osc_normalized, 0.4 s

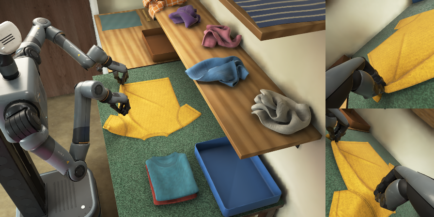R 449 -51 103, 3 1 -100, 97 25 3, 0, tips 16 42 121, 24 50 124, 6 48 123, -13 51 121. L 509 233 50, 2 -1 -100, -100 10 -2, 0, tips 14 -42 124, 24 -50 125, 6 -52 125, -13 -47 121. Base. Camera 345 -1099 1070, 21 70 -68, 95 -30 -2

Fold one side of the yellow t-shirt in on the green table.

[0.252, -0.020, 0.086, 0.000, 0.000, 0.000, 1.00, -0.011, -0.080, 0.025, 0.004, 0.047, 0.015, 0.000, 0.023, 0.010, 0.000, 0.000, 0.000, 0.088, -0.009, 0.036, 0.000, 0.000, 0.000, 1.00, 0.000, 0.000, 0.000, 0.000, 0.000, 0.000, 0.000, 0.000, 0.000, 0.000, 0.000, 0.000, 0.000, 0.000, 0.000]
